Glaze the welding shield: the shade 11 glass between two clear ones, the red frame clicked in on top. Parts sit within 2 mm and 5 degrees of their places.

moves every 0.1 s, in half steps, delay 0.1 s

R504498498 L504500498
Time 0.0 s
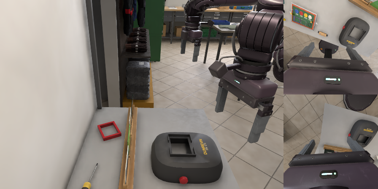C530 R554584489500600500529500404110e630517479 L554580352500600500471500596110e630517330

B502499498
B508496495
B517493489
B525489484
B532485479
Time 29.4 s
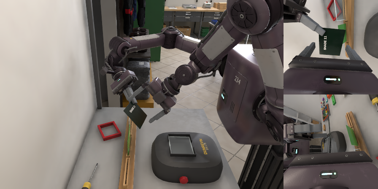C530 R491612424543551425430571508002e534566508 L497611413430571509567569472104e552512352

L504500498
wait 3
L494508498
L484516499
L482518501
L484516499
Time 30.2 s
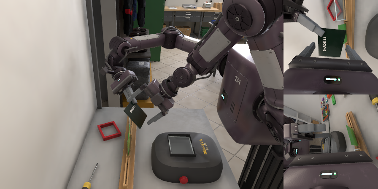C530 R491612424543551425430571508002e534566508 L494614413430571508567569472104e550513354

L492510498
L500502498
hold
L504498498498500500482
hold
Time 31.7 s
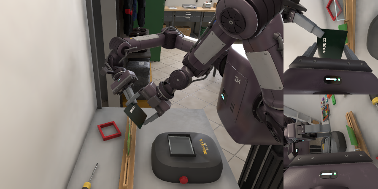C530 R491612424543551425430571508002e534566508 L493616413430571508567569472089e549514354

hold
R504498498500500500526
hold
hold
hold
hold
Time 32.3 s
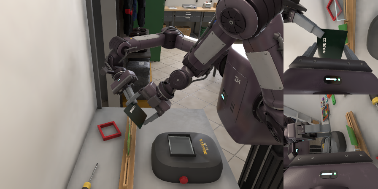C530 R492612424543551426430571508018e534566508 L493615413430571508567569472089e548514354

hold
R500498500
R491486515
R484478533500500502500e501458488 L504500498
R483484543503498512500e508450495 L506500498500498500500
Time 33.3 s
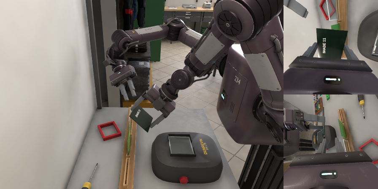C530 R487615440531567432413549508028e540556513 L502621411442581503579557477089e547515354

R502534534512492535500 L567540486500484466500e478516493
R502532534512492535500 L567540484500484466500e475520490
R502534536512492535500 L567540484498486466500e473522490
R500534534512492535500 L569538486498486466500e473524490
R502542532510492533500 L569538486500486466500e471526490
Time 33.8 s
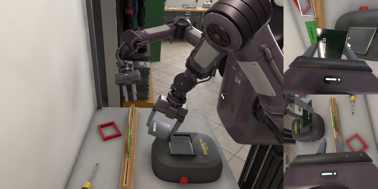C530 R487625450511581442402517504028e550557521 L520633408471596496595529489089e541520351

R502546530510492529500 L565536486500486468500e471528488
R501532520507494520500 L549526489500488474500e477524491
R501514510503498512500 L533516492499492484500
L516508495500496492500
R502498500 L508502498
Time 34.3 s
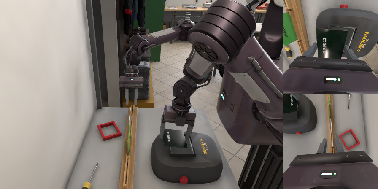C530 R487632455500584446400500501028e555560525 L531639406491599494600508498089e536525349

hold
hold
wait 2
R502510498 L510504499
R502526498 L520510497
R502540498 L528516498
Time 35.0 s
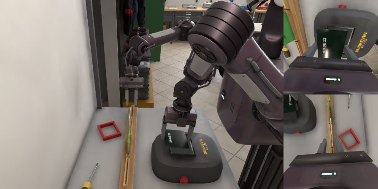C530 R487635455500584446400500501028e555561525 L533641406491599494600508498089e535526350

R502548498502500500500 L532520498
R502538498 L524514499
R502520498 L512506499
R502506498 L506508498
L502512498
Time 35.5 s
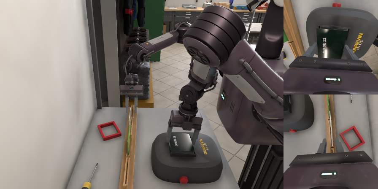C530 R487643455500585447400500501028e553563525 L538645406492599494600508498089e533528353

L502508502
L502500506
L502498504502500500500
L502500500506502500500
L502502498508502500500
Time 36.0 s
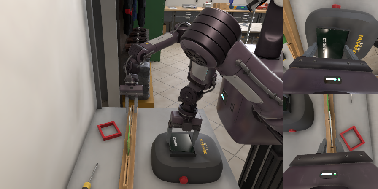C530 R487643455500585447400500501028e553563525 L538646407492600496600508498089e532529353

L502504496508500500500
L506502496506500500500
L508500497
L508500498500500496500
L504502498501500490500e496504494
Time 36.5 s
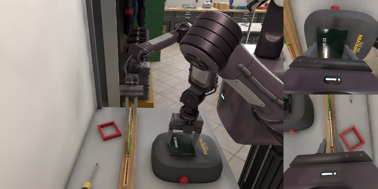C530 R487643455500585447400500501028e553563525 L539647407492600500600508498089e532530350

L502504498501500488500
L502504498501500490500
L502506498
L500510498500500498500
hold
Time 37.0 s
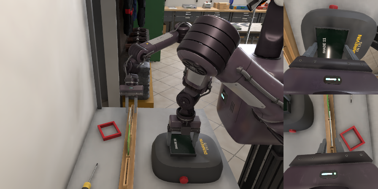C530 R487643455500585447400500501028e553563525 L539649407500600500600500498089e530532349

hold
hold
R502498498500500500472 L502498498500500500515
hold
hold
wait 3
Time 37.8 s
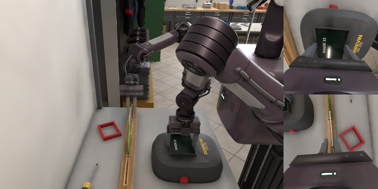C530 R487643455500585447400500501004e553563525 L539649407500600500600500498104e530532349

L502500498
hold
R502490498 L502492498
R502476498 L502476498
R504458496 L500460498500500502500
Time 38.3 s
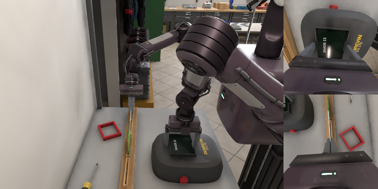C530 R486641455500585447400500501001e554562525 L539647407500600500600500498104e531531348

R504442496 L492448500500502506500
R505444490498500496500 L480448501499504514500
R505458478495502488500 L462456504499508522500e532466504
R506470468493506478500 L449462507498510526500e533468512
R509472458492506471500 L445462507500510530500e529472512
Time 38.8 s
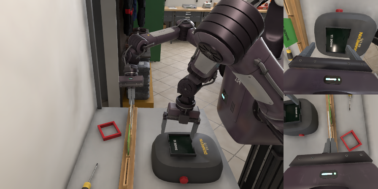C530 R488629451507583444401510503001e552559523 L531634408485599500599515493104e539522346

R509472452490508467500 L444462505500512532500e527474512
R511470451490508465500 L446462505500512532500e527476514
R511470451490508467500 L445460507498512532500
R511470451488508467500 L445458507498512530500
R511470453488508467500 L445458509500510530500
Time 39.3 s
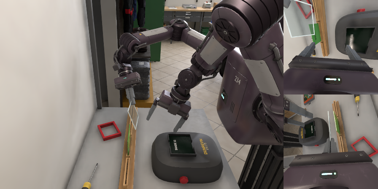C530 R490621438527571435409541507001e542558515 L515623410457590502588543481104e546516349

R509468452490508467500 L445460507500510532500
R509468450490508467500 L447460507500512532500e521486513
R509470450490508467500 L449458507500512530500
R509474458492506473500 L458464505500508526500
R506480472493504482500 L470474504499506520500
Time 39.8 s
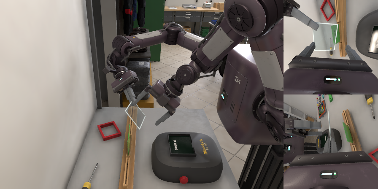C530 R492613426542555427427567509001e536562510 L500613412434575507571565473104e551512351

R505488484495504490500 L484486503499504512500
R504494492
L502496498
R502498498500500500500
hold
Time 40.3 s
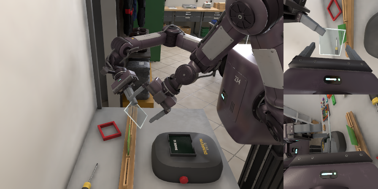C530 R492612424543551425430571508001e535564509 L497611413430571508567569472104e552512352

L502500498
L498504500
L490512499
L486518499
L484518499
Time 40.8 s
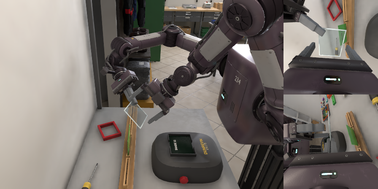C530 R492612424543551425430571508001e535564509 L495613413430571508567569472104e550513353

L488512497
L496506498
R504498496
L504498498
L504498498500500502481
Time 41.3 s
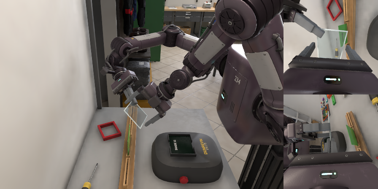C530 R492612424543551425430571508001e535564509 L493615413430571508567569472104e548514354

hold
L502498498500500500500
hold
hold
hold
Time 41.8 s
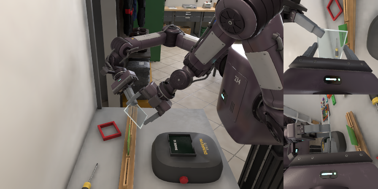C530 R492612424543551425430571508001e535564509 L493615413430571508567569472089e548514354

hold
L502498498500500500494
hold
hold
hold
R502498498500500500527
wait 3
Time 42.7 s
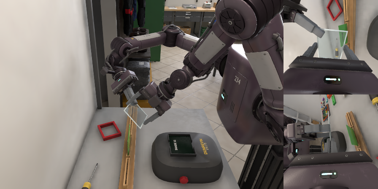C530 R492612424543551425430571508001e535564509 L493615413430571508567569472089e548514354

hold
hold
hold
hold
R502498500
R493486516
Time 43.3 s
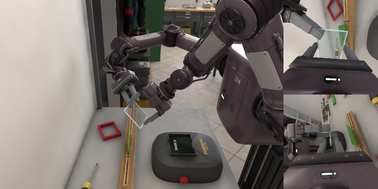C530 R492612424543551425430571508028e535563509 L493615413430571508567569472089e548514354

R482476533502498502500
R476484537505496510500 L506500496500500498500
R472496532509492519500 L510504495500498496500
R474510526512488525500 L526516494501494488500e498502502
R475518520516484531500 L545528491499490478500
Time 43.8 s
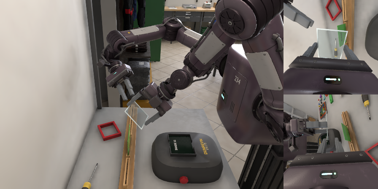C530 R484610433540560431421561508028e534552503 L496617413433574507570566473089e548514354

R475524518516482533500 L557534487500486472500
R475524516516482531540 L563538484500484468500
R475526518518482529540 L565540484500486466500
R475524518518482529540 L567540486498486466500e478516493
R475522518518480529540 L567540486498484466500e478518497
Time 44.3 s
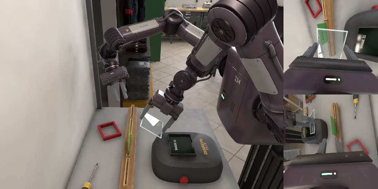C530 R476617439530580448406535500035e533544496 L513628409458591499590541484089e543518352

R475522520520478527540 L567540488500484466500e472524492
R473522518520478525540e486490463 L567538488500484466500e469526488
R473522518520478525540e486496467 L563536486500486468500e469528488
R475522518521476523540e486500471 L551528489500490474500e475524488
R475520520523476523540e488500471 L537518492499492482500
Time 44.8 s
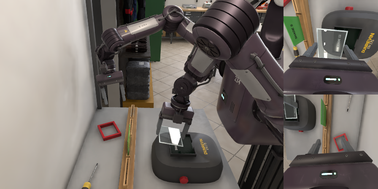C530 R468623445517594470402513483084e531541488 L529638407487599494599513497089e536524350

R475520520523476521526 L520508495
R475518520523476519500 L508502498500498498500
R475518520525474520500
R475524518523476517500 L500498498
R481538513517482511500e481522479
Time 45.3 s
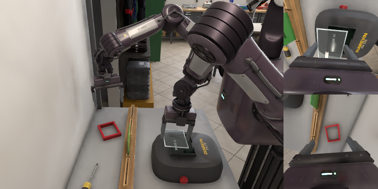C530 R460629451503600494408501461110e529539480 L532639406491599494600508499089e535526350

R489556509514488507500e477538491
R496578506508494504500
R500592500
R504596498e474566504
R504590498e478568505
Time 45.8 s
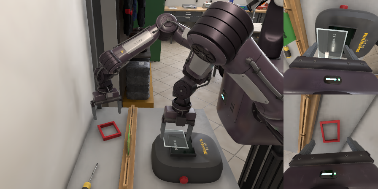C530 R458651452500600500410500456110e523551480 L531639406491599494600509499089e535525350

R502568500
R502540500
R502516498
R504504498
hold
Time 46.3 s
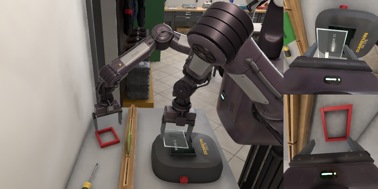C530 R458662453500600500410500456110e521558481 L531639406491599494600509499089e535526349

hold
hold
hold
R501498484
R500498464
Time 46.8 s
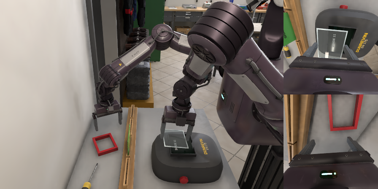C530 R458662451500600500410500456110e521559480 L531639406491599494600509499089e535526349

R500500442
R498502430
R500502438
R501498456
R501498478
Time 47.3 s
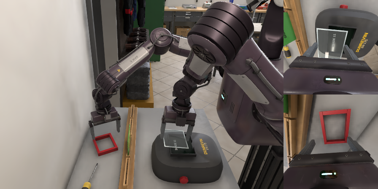C530 R458663436500600501410500456110e519561470 L531639406491599494600509499089e535526349

hold
hold
hold
hold
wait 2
R504498502
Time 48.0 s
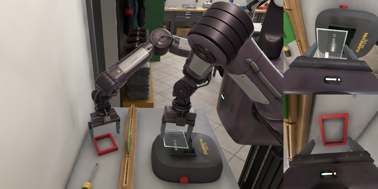C530 R458663435500600500410500456110e519561469 L531639406491599494600509499089e535526349

hold
hold
hold
R501504482 L512504499
R500512466 L522512499
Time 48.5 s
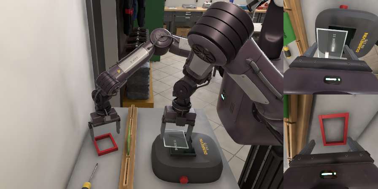C530 R458663436500600500410500456110e518561468 L532639406491599494600509499089e535526350

R500522464500502500500 L528518500
R500526474 L532518500500502500500
R503522486 L524512499
R502512498 L512506501
L506508500
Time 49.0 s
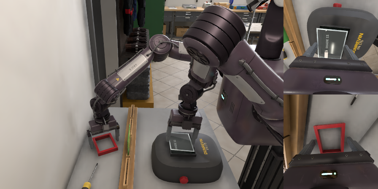C530 R457669429500600500410500457110e517566463 L538644406491599494600509498089e534528353

R502500500 L504512500
L502508502
L502502506502500500500
R504498500 L502500506504500500500
L502500502506500500500
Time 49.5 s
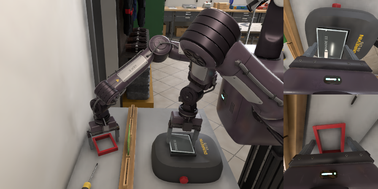C530 R457670429500600500410500457110e517566463 L538646407491599495600508498089e532529354

L502502498508500500500
L504504498508500500500
L506502498
L508500498
L508500498500500494500e498500494
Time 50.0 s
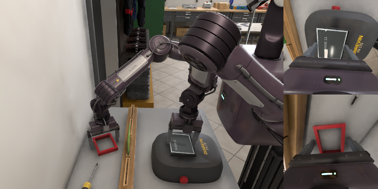C530 R457670429500600500410500457110e517566463 L539647407491600500600509499089e532530351

L506502500501502490500
L502502500501500490500
L502504498501500490500
L502504500
L502506500
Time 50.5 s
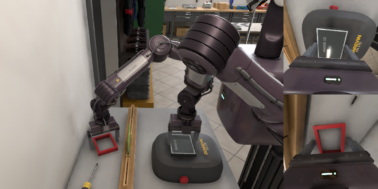C530 R457670429500600500410500457110e517566463 L539648407500600500600500498089e530531349

L502504500498500500500
hold
L500498498500500500500
hold
hold
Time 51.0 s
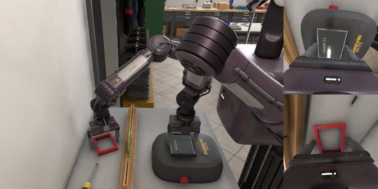C530 R457670429500600500410500457110e517566463 L539648407500600500600500498089e530532349

hold
hold
L502498500
hold
L502498502
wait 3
R502498500500500500467 L502498498500500500515
hold
hold
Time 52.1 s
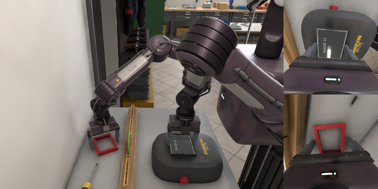C530 R457669429500600500410500457110e517566463 L539648407500600500600500498089e530532349

L502500500
hold
hold
hold
hold
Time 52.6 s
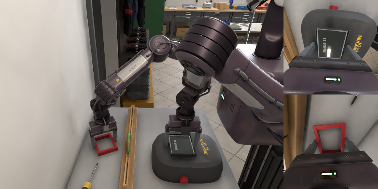C530 R457669429500600500410500457089e517566463 L539648407500600500600500498104e530532349

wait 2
R504480500 L504482500
R504458500 L502464498
R502428500 L497450490
R504406498 L489444477e529472452
R504394498 L473450454e532474434
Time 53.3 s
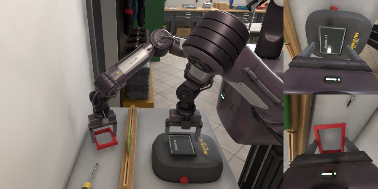C530 R457655429500600500410500457089e519557465 L538638405500600500600500499104e535527342

R506394498 L458460431e533484418
R516400495500502500500 L451466419e535492412
R533414488498506500500 L449466417e539496416
R563444482498510502500 L449464417e543498424
R590472475498514502500 L449464419
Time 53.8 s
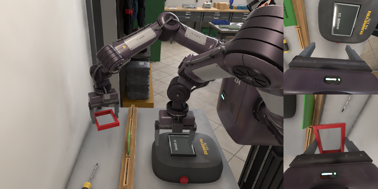C530 R465631426499600499408499461089e525543471 L524628383500600501600500498104e546524319

R600490474498518502500 L451466423e526520435
R600496472496518502500 L454470427
R602500470496516502500 L467480448
R602500470496518502500 L484488473e503510484
R604500470496518502500 L495494492
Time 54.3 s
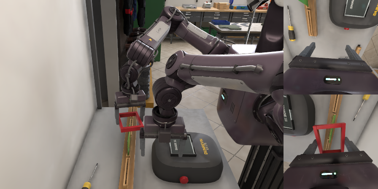C530 R492630418496600497403495477089e530541484 L514622367500600501600500498104e552528306

R604500470498518502500 L500498500
R602498470498518502500
R602500470496516502500
R602514470496516502500e493502486
R596528474496518500500e488506471
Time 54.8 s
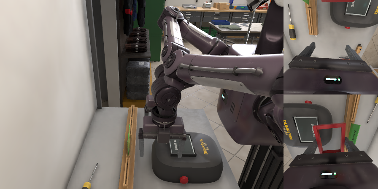C530 R520631410492600495401492493089e529541484 L514621367500600500600500498104e552528306

R573532478498514500500
R549530485498508500500
R526518494498504500500
hold
hold
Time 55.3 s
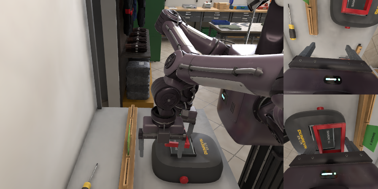C530 R532638406492599494400492501089e527543479 L513622367500600500600500498104e552528306

hold
hold
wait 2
R500500502 L502498502
hold
hold
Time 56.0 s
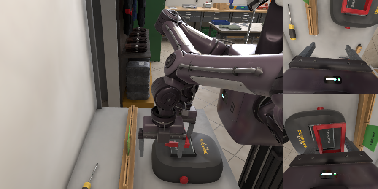C530 R532638406492599494400492501089e527543479 L513621367500600500600500498104e552528306

hold
R512504501
R522510501
R530516500
R532518500
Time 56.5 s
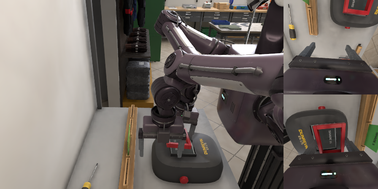C530 R536640406492599494400492501089e526544477 L513621367500600500600500498104e552528306

R522512501
R512506501
R506508502
R502512502
R502508506
